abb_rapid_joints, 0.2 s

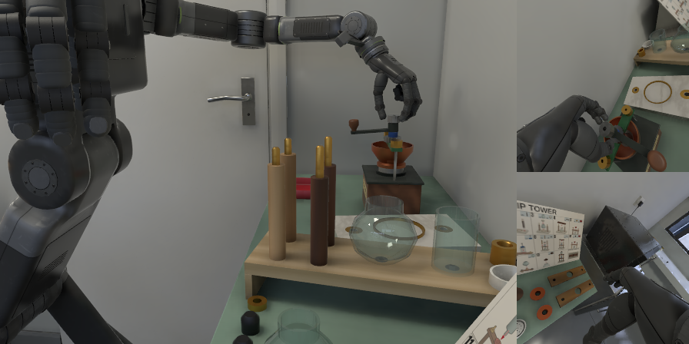R joints 117 102 -97 132 -120 105 -100, 288 -500 348, 0 0 -100, 50 -87 0, 96, tips 15 -12 123, 21 106 124, 4 106 125, -13 107 122, -28 104 102. L joints 78 51 -80 78 89 -52 -10, 587 281 230, 0 -1 -100, -83 55 0, 35, tips 15 -21 124, 24 -71 125, 7 -72 125, -10 -40 66, -22 -39 59. Torso joints 373. Base. Camera 440 -759 377, -15 95 -26, 99 15 -3
T_ROB_R: MoveAbsJ [116.7,102.5,-97.1,131.6,-119.7,104.6,-100.4], vmax, fine, tool0;
T_ROB_R: g_MoveTo 96.0;
T_ROB_R: Set_thumb [15.0,-12.0,123.1];
T_ROB_R: Set_index [21.1,105.6,124.2];
T_ROB_R: Set_middle [4.0,106.3,125.3];
T_ROB_R: Set_ring [-12.5,106.7,121.6];
T_ROB_R: Set_little [-28.1,104.4,102.2];
T_ROB_L: MoveAbsJ [78.4,51.3,-80.3,77.6,89.0,-52.0,-9.8], vmax, fine, tool0;
T_ROB_L: g_MoveTo 35.3;
T_ROB_L: Set_thumb [14.5,-21.5,124.0];
T_ROB_L: Set_index [23.8,-71.3,125.2];
T_ROB_L: Set_middle [6.6,-72.3,124.8];
T_ROB_L: Set_ring [-9.9,-39.7,66.1];
T_ROB_L: Set_little [-21.5,-39.2,59.0];
Set_torso [373.0];
Set_base [0.0,0.0,0.0];

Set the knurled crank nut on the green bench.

T_ROB_L: MoveAbsJ [76.8,45.6,-74.4,63.0,105.4,-63.9,-46.8], vmax, fine, tool0;
T_ROB_L: Set_thumb [14.2,-21.3,124.0];
T_ROB_L: Set_index [23.0,-70.5,125.1];
T_ROB_L: Set_middle [6.6,-72.2,124.8];
T_ROB_L: Set_ring [-9.9,-39.7,66.3];
T_ROB_L: Set_little [-21.3,-39.2,59.1];
